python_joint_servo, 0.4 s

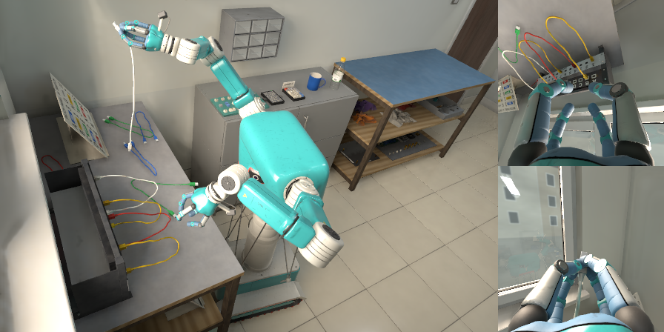R joints 142 57 -87 84 35 -75 -149, 584 -208 681, 93 -27 25, -2 -72 -69, 5, tips 0 -1 122, 6 0 124, 0 17 123, -12 0 122. L joints 116 93 -76 115 105 -74 -13, 477 298 324, 54 -21 -82, -31 86 -42, 36, tips 0 25 123, 25 0 123, 0 -25 123, -25 0 123. Torso joints 293. Base. Camera 644 985 1164, -34 -68 -66, -93 33 14
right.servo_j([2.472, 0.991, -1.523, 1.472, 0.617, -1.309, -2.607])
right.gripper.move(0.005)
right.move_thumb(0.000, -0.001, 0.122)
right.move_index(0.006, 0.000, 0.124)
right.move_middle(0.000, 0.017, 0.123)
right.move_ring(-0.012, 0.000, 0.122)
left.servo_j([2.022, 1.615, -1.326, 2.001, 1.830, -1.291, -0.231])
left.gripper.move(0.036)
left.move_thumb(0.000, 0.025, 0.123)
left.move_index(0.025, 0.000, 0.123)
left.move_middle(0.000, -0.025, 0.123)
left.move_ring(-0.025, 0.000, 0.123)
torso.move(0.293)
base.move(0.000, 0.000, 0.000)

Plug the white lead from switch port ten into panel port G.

right.servo_j([2.468, 0.982, -1.527, 1.453, 0.590, -1.288, -2.604])
right.gripper.move(0.000)
right.move_thumb(0.000, 0.016, 0.109)
right.move_index(-0.025, 0.000, 0.099)
right.move_middle(0.001, -0.012, 0.104)
right.move_ring(0.011, 0.001, 0.106)
left.gripper.move(0.035)
left.move_index(0.024, 0.000, 0.123)
